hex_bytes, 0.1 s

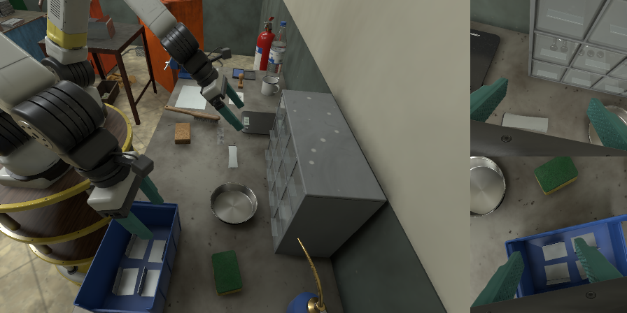R -147 444 241, 26 96 -1, -3 0 -100, 71. L 44 415 594, 65 76 -2, -4 0 -100, 110. Camera 642, 5 71 70, 100 -8 0

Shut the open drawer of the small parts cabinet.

80F80A7C3800800800003800800800800800800000
